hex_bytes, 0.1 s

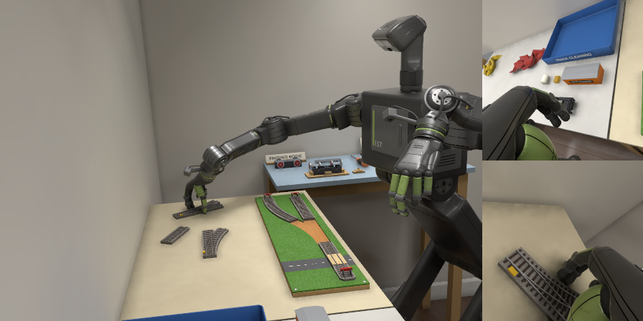R -192 557 1536, 0 100 0, -68 0 73, 60, tips 15 9 125, 23 84 125, 7 84 125, -10 40 66, -21 39 60. L 323 350 905, 1 100 1, 69 -1 72, 45, tips 15 -17 125, 24 -77 125, 7 -78 125, -10 -40 66, -21 -39 59. Base. Camera 572, -2 25 97, 100 7 0

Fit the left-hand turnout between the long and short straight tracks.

800800800800800800776800800800800800800800800800800800800800800800800800800800800800875800800800800800800800800800800800800800800800800800800
